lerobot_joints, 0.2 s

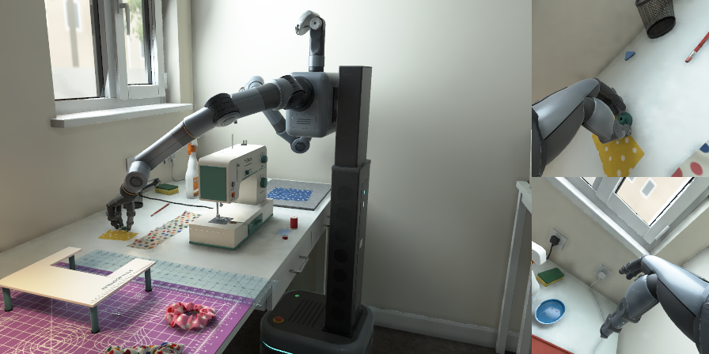R joints 22 14 -23 132 -2 -96 28, 541 -121 345, 30 2 -95, 95 8 30, 96, tips 17 -13 122, 29 106 123, 6 107 125, -18 107 121. L joints 43 75 -79 59 133 -22 -40, 552 588 22, -2 0 -100, -100 10 2, 30, tips 17 -24 124, 26 -70 125, 6 -70 124, -13 -40 66. Torso joints 696. Base. Camera -506 1712 549, 40 -89 -23, -91 -41 1
{"right_j1.pos": 21.7, "right_j2.pos": 14.4, "right_j3.pos": -22.8, "right_j4.pos": 132.2, "right_j5.pos": -1.9, "right_j6.pos": -96.4, "right_j7.pos": 28.2, "right_grip.pos": 100, "right_thumb_x.pos": 16.8, "right_thumb_y.pos": -12.7, "right_thumb_z.pos": 121.9, "right_index_x.pos": 29.1, "right_index_y.pos": 106.0, "right_index_z.pos": 123.5, "right_middle_x.pos": 5.6, "right_middle_y.pos": 107.0, "right_middle_z.pos": 124.6, "right_ring_x.pos": -18.0, "right_ring_y.pos": 106.8, "right_ring_z.pos": 121.1, "left_j1.pos": 43.5, "left_j2.pos": 75.3, "left_j3.pos": -79.2, "left_j4.pos": 59.5, "left_j5.pos": 132.5, "left_j6.pos": -21.8, "left_j7.pos": -40.0, "left_grip.pos": 31, "left_thumb_x.pos": 16.5, "left_thumb_y.pos": -23.9, "left_thumb_z.pos": 123.6, "left_index_x.pos": 25.6, "left_index_y.pos": -69.8, "left_index_z.pos": 124.6, "left_middle_x.pos": 5.6, "left_middle_y.pos": -70.1, "left_middle_z.pos": 124.5, "left_ring_x.pos": -13.1, "left_ring_y.pos": -40.5, "left_ring_z.pos": 66.4, "t1.pos": 695.8, "forward.pos": 0.0, "left.pos": 0.0, "turn_left.pos": 0.0}

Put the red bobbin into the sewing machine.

{"right_j1.pos": 21.7, "right_j2.pos": 14.4, "right_j3.pos": -22.8, "right_j4.pos": 132.2, "right_j5.pos": -1.9, "right_j6.pos": -96.4, "right_j7.pos": 28.2, "right_grip.pos": 100, "right_thumb_x.pos": 16.8, "right_thumb_y.pos": -12.7, "right_thumb_z.pos": 121.9, "right_index_x.pos": 29.1, "right_index_y.pos": 105.9, "right_index_z.pos": 123.5, "right_middle_x.pos": 5.6, "right_middle_y.pos": 107.0, "right_middle_z.pos": 124.6, "right_ring_x.pos": -18.0, "right_ring_y.pos": 106.8, "right_ring_z.pos": 121.1, "left_j1.pos": 43.0, "left_j2.pos": 74.7, "left_j3.pos": -78.7, "left_j4.pos": 58.7, "left_j5.pos": 132.6, "left_j6.pos": -21.8, "left_j7.pos": -40.5, "left_grip.pos": 31, "left_thumb_x.pos": 16.6, "left_thumb_y.pos": -23.5, "left_thumb_z.pos": 123.6, "left_index_x.pos": 25.3, "left_index_y.pos": -70.0, "left_index_z.pos": 124.7, "left_middle_x.pos": 5.6, "left_middle_y.pos": -70.5, "left_middle_z.pos": 124.5, "left_ring_x.pos": -13.2, "left_ring_y.pos": -40.5, "left_ring_z.pos": 66.5, "t1.pos": 695.8, "forward.pos": -0.1, "left.pos": 0.0, "turn_left.pos": 0.0}
